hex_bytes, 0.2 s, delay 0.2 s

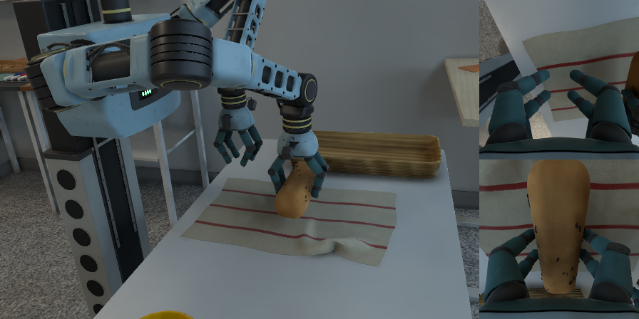R 93 454 872, -1 100 -1, -93 -1 36, 63, tips 19 -40 131, 19 39 132, -19 39 132, -19 -39 132. L -36 431 1006, 1 100 0, 84 -1 -54, 28, tips 19 23 130, 19 -21 130, -19 -21 130, -19 22 130. Base. Camera 530, -3 40 92, 100 9 0

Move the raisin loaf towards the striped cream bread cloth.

7FD8088398008008009268008008008008008008008008008008008007FC7D984A7FC7F67B5A37800800800800800800800800800800800800800800800
